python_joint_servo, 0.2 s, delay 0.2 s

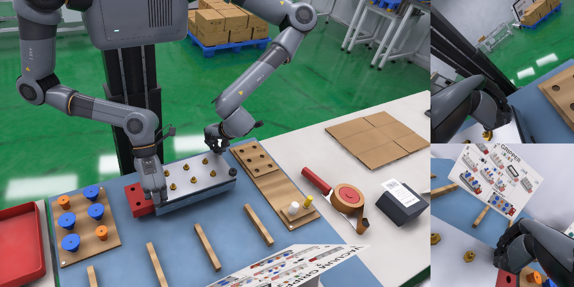R joints -7 21 -49 109 -23 -69 64, 424 -78 104, 0 2 -100, 99 -13 0, 19, tips 18 27 124, 25 62 125, 6 63 124, -14 43 56. L joints 53 59 -92 115 96 -71 -113, 307 178 103, 1 -1 -100, 99 13 1, 18, tips 18 -28 124, 25 -63 125, 6 -63 125, -14 -43 56. Torso joints 859. Base. Camera 937 -230 821, -62 39 -68, 46 88 9
right.servo_j([-0.118, 0.368, -0.847, 1.900, -0.398, -1.196, 1.109])
right.gripper.move(0.019)
right.move_thumb(0.018, 0.027, 0.124)
right.move_index(0.025, 0.062, 0.125)
right.move_middle(0.006, 0.063, 0.124)
right.move_ring(-0.014, 0.043, 0.056)
left.servo_j([0.926, 1.034, -1.600, 2.014, 1.677, -1.242, -1.965])
left.gripper.move(0.018)
left.move_thumb(0.018, -0.028, 0.124)
left.move_index(0.025, -0.063, 0.125)
left.move_middle(0.006, -0.063, 0.125)
left.move_ring(-0.014, -0.043, 0.056)
torso.move(0.859)
base.move(0.000, 0.000, 0.000)

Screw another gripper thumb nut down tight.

right.servo_j([-0.092, 0.210, -0.857, 1.787, -0.565, -1.443, 1.426])
right.gripper.move(0.020)
right.move_thumb(0.018, 0.026, 0.124)
right.move_index(0.025, 0.063, 0.125)
right.move_middle(0.006, 0.064, 0.124)
right.move_ring(-0.013, 0.043, 0.057)
left.servo_j([0.996, 0.939, -1.685, 2.021, 1.572, -1.387, -2.151])
left.gripper.move(0.020)
left.move_thumb(0.018, -0.027, 0.124)
left.move_index(0.025, -0.065, 0.124)
left.move_middle(0.006, -0.064, 0.125)
left.move_ring(-0.013, -0.043, 0.056)
